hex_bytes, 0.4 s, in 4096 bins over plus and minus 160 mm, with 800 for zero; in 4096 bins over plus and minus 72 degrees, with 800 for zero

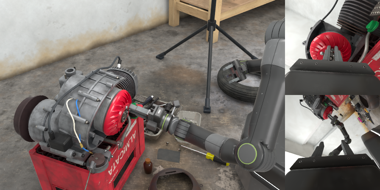R 391 802 1279, -63 -23 -74, 38 74 -56, 58. L -67 707 911, -90 -20 39, -5 93 35, 12. Camera 1117, -2 58 82, 100 4 0

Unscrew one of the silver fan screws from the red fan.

8008008018008008007857FB7D57F68057F957BC09
